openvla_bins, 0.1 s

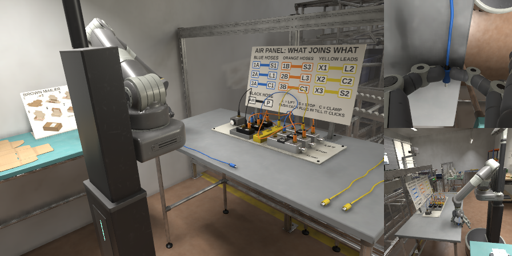R -150 46 1494, 7 95 31, -79 25 -57, 5, tips 0 -17 157, 30 107 171, 0 12 159, -30 105 172. Base. Camera 521, -8 -94 -32

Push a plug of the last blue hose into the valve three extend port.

129 117 124 128 134 129 0 128 128 128 128 128 128 128 128 128 128 128 128 128 128 128
